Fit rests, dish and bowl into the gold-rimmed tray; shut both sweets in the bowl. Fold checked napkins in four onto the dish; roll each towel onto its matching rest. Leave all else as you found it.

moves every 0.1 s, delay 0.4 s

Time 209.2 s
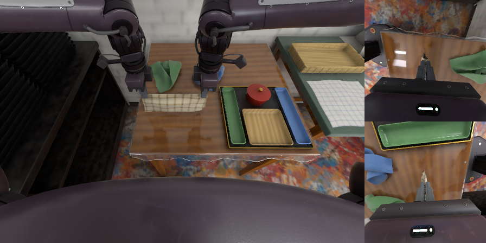C560 R522608338500600500499500400002e582518300 L467609338500600499500501600002e410519295 E500560

hold
hold
hold
hold
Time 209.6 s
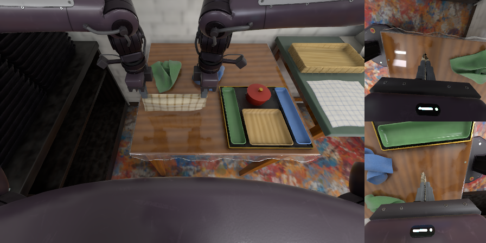C560 R522608338500600500499500400002e582518300 L467609338500600499500501600002e410519295 E500560

hold
hold
hold
hold
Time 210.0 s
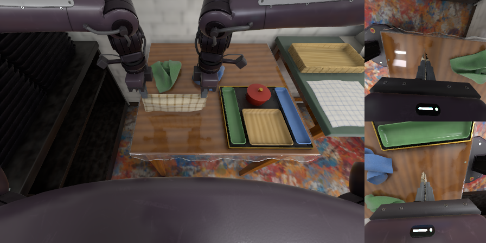C560 R522608338500600500499500400002e582518300 L467609338500600499500501600002e410519295 E500560

R501500498 L500499498
R501500493 L500500493
R501500487 L499500487
R501500480e504498497 L499500481e496494494
R500501475e504493495 L500501476e497489491
